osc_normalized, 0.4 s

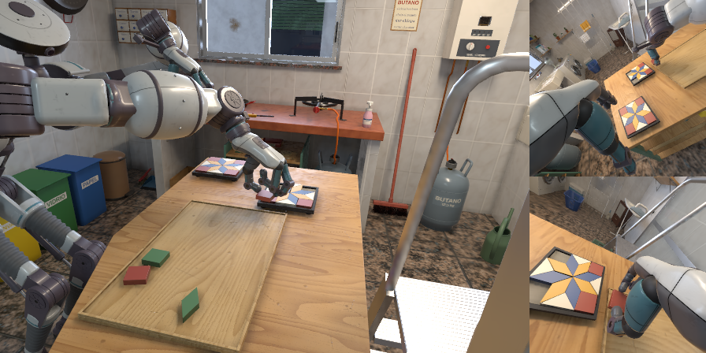R 897 -60 61, 2 -1 -100, 96 -27 3, 20, tips 24 30 134, 25 85 135, 9 56 79. L 550 220 244, 0 0 -100, -100 0 0, 119, tips 22 14 152, 30 -130 154, 6 -130 154. Camera 1055 -839 445, -19 90 -38, 97 22 4

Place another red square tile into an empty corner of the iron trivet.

[-0.016, 0.577, -0.010, -0.003, -0.008, 0.159, 0.91, 0.000, 0.000, 0.000, 0.000, 0.000, 0.000, 0.000, 0.000, 0.000, 0.000, 0.000, 0.000, 0.000, 0.000, 0.000, -1.00, 0.000, 0.000, 0.000, 0.000, 0.000, 0.000, 0.000, 0.000, 0.000]
